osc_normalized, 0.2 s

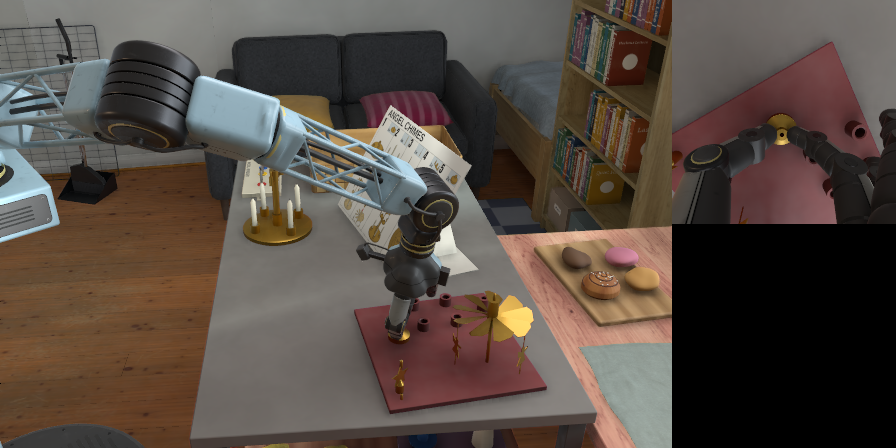R 628 -536 48, -2 17 -98, 86 50 7, 10, tips 0 -20 176, 30 110 169, 0 13 178, -30 111 168. Camera -62 -1254 798, 53 70 -48, 79 -61 -2

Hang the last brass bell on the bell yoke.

[0.001, 0.044, 0.101, 0.000, 0.001, -0.028, 1.00, 0.000, 0.000, 0.000, 0.000, -0.006, 0.004, 0.000, 0.000, 0.000, 0.000, -0.018, 0.011]
